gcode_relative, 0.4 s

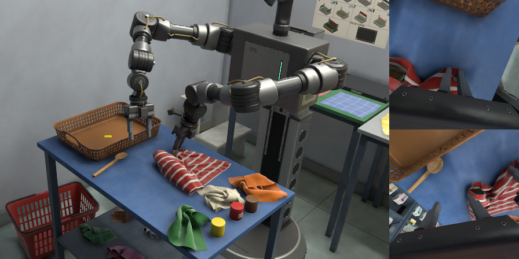R 607 -213 124, 14 23 -96, -97 21 -9, 66. L 425 -183 20, 11 -30 -95, -99 -13 -7, 15. Base. Camera 1591 918 947, -67 -58 -47, -68 73 7

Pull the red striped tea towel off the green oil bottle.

T2 G91 G1 X-0.3 Y0.5 Z1.9 A0.0 B0.0 C0.0 S34.2
